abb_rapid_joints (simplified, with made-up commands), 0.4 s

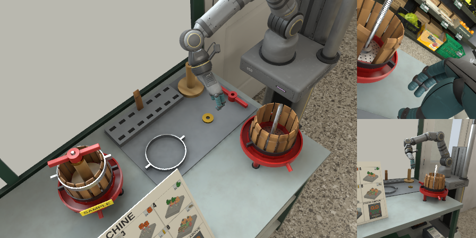R joints 7 23 -1 89 42 70 -92, 499 57 206, -9 6 -99, 33 94 3, 27, tips 12 19 105, 20 59 105, 5 59 105. Torso joints 576. Base. Camera 1014 494 1024, -37 -46 -80, -73 69 -6
MoveAbsJ [7.0,23.3,-0.8,88.8,42.0,70.4,-92.0], v10, fine, tool0;
g_MoveTo 27.2;
Set_thumb [12.3,19.1,104.6];
Set_index [20.0,59.0,105.0];
Set_middle [5.4,58.8,104.9];
Set_torso [576.0];
Set_base [0.0,0.0,0.0];

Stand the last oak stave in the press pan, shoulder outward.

MoveAbsJ [9.3,19.8,-6.3,95.5,46.4,55.4,-75.2], v150, fine, tool0;
g_MoveTo 27.4;
Set_thumb [12.4,18.6,104.6];
Set_index [20.0,58.4,105.1];
Set_middle [5.8,59.1,104.9];
Set_base [0.0,0.1,0.0];
